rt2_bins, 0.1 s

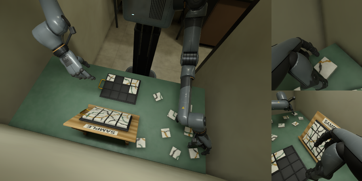R 502 -207 279, -27 32 -91, 83 56 -4, 42, tips 17 6 124, 27 86 125, 6 44 75, -13 40 66. L 705 443 46, 40 -10 -91, -14 -99 5, 42, tips 17 -6 123, 27 -86 125, 6 -44 75, -13 -40 67. Base. Camera 797 70 825, -42 -5 -91, -23 97 5

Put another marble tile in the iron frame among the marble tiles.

0 128 128 128 128 128 128 143 128 128 128 128 128 128 128 128 128 128 128 128 130 129 128 133 139 101 144 128 128 128 128 128 128 128 128 128 128 128 128 128 128 128
